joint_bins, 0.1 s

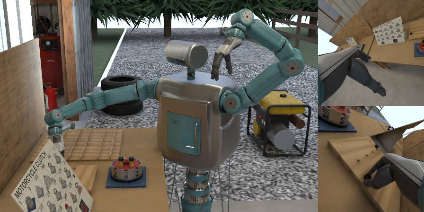R joints 81 49 -73 60 108 -62 -54, 610 -343 39, 0 0 -100, 57 82 0, 8, tips 15 30 124, 15 63 125, 6 44 68. L joints 22 130 42 101 -53 93 -145, 325 306 496, 0 0 -100, -100 0 0, 96, tips 15 12 123, 21 -106 124, 4 -106 125. Torso joints 275. Base. Camera 1563 1000 776, -75 -60 -28, -63 78 0

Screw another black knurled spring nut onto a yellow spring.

130 129 128 129 127 126 130 0 128 128 128 128 128 128 128 128 128 128 128 128 128 128 128 128 255 128 128 128 128 128 128 128 128 128 128 128 128 128
